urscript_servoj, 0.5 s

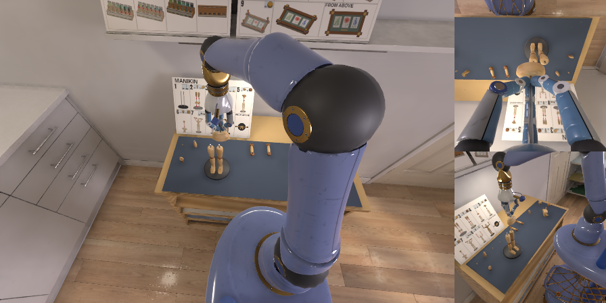R joints -27 16 4 95 -2 70 -29, 441 220 322, 0 -1 -100, 49 87 -1, 0, tips 0 -8 146, 8 4 146, -6 3 147. Torso joints 576. Base. Camera 12 158 789, 57 5 -82, 9 -100 0
servoj([-0.4688, 0.2706, 0.0730, 1.6527, -0.0310, 1.2273, -0.5105])
rq_move(254)
set_thumb([0.000, -0.008, 0.146])
set_index([0.008, 0.004, 0.146])
set_middle([-0.006, 0.003, 0.147])
set_torso([0.576])
set_base([0.000, 0.000, 0.0000])

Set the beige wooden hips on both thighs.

servoj([-0.4987, 0.3055, 0.0922, 1.5741, -0.0316, 1.2618, -0.4771])
rq_move(255)
set_thumb([0.000, -0.002, 0.143])
set_index([0.000, 0.000, 0.141])
set_middle([0.001, 0.000, 0.142])
